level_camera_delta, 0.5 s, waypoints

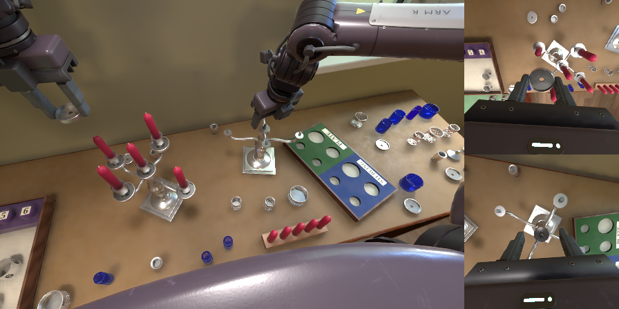R 94 448 415, -12 97 22, 88 0 48, 62. L -297 281 284, 0 100 0, 99 0 12, 46. Base. Camera 1439, 0 83 55, 100 0 0

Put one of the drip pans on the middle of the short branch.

R500441500500500500500 L500441500500500500492 B500500500
